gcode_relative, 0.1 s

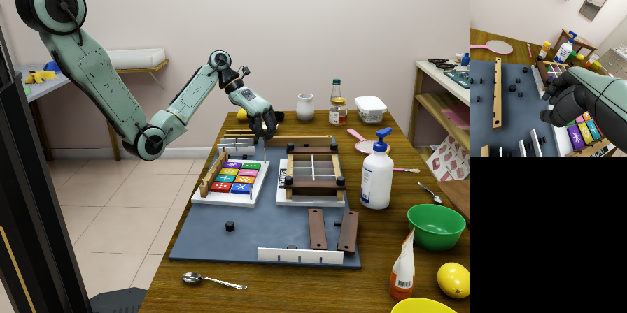R 584 175 101, 15 6 -99, 52 -85 3, 24, tips 19 34 149, 31 78 150, 8 77 150, -14 48 80. Base. Camera 306 -961 577, 14 89 -43, 98 -19 -7

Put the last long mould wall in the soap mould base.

G91 G1 X16.2 Y10.8 Z-0.2 A0.8 B-2.0 C-5.4 S24.3
